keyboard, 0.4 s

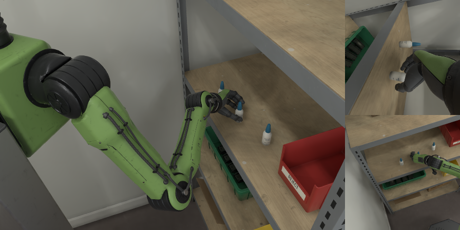R 170 722 782, 75 66 -2, 3 0 100, 45, tips 15 17 125, 21 77 125, 4 77 126, -13 78 122. Camera 1792, -6 67 74, 100 9 0

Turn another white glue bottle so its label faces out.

> s1 q6 l5
